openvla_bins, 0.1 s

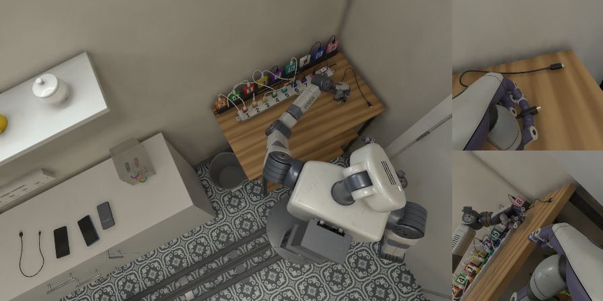R 668 -7 1413, -91 -34 22, 39 -89 23, 96, tips 15 -12 123, 21 106 124, 4 106 125, -13 107 122, -28 104 102. L 618 -261 1509, 37 61 70, -81 59 -8, 0, tips 18 -36 106, 19 -55 107, 7 -45 63, -10 -42 57, -22 -42 51. Base. Camera 2256, -13 -31 -94

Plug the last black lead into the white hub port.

128 128 128 128 128 128 255 128 128 128 128 128 128 128 128 128 128 128 128 128 128 128 132 129 121 129 130 135 0 128 128 128 128 128 128 128 128 128 128 128 128 128 128 128 128 128 128
